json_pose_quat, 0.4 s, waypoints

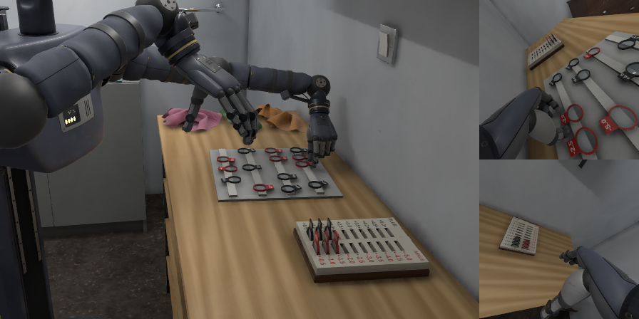R 495 -119 314, 0 0 -100, 100 0 0, 96, tips 15 -12 123, 21 106 124, 4 106 125, -13 107 122, -28 104 102. L 576 479 29, -7 -6 -100, -43 90 -2, 17, tips 16 -25 125, 15 -69 126, 6 -44 74, -10 -40 66, -21 -39 59. Base. Camera 782 -933 627, -27 88 -39, 95 30 3
{"right": {"position": [0.495, -0.119, 0.314], "rotation": [0.000, 0.707, 0.707, 0.000], "gripper": 0.096, "thumb": [0.015, -0.012, 0.123], "index": [0.021, 0.106, 0.124], "middle": [0.004, 0.106, 0.125], "ring": [-0.013, 0.107, 0.122], "little": [-0.028, 0.104, 0.102]}, "left": {"position": [0.576, 0.479, 0.029], "rotation": [0.038, 0.221, -0.974, 0.021], "gripper": 0.017, "thumb": [0.016, -0.025, 0.125], "index": [0.015, -0.069, 0.126], "middle": [0.006, -0.044, 0.074], "ring": [-0.010, -0.040, 0.066], "little": [-0.021, -0.039, 0.059]}, "base": [0.000, 0.000, 0.000]}

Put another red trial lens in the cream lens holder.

{"right": {"position": [0.494, -0.119, 0.314]}, "left": {"position": [0.577, 0.478, 0.025], "rotation": [0.031, 0.217, -0.975, 0.020], "gripper": 0.006, "thumb": [0.015, -0.032, 0.124], "index": [0.015, -0.062, 0.125], "middle": [0.006, -0.043, 0.074], "ring": [-0.010, -0.040, 0.065], "little": [-0.022, -0.039, 0.059]}}
